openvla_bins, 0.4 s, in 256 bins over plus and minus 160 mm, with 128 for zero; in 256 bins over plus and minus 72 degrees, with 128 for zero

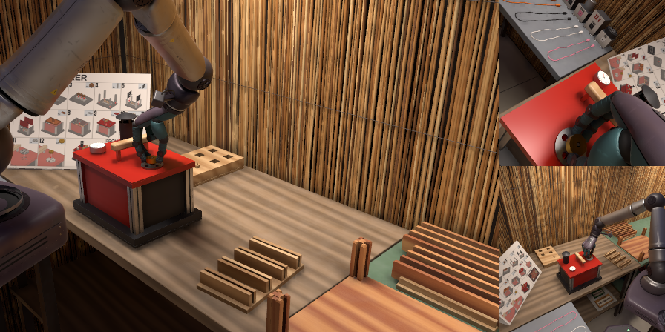R -228 -22 1250, -2 92 39, -91 -18 38, 20, tips 14 26 124, 24 61 126, 6 60 125, -10 41 57, -22 41 52. Base. Camera 654, 2 -92 -39

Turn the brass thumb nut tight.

129 128 129 126 201 159 12 128 128 128 128 128 128 128 128 128 128 130 127 128 128 128 128 128 128
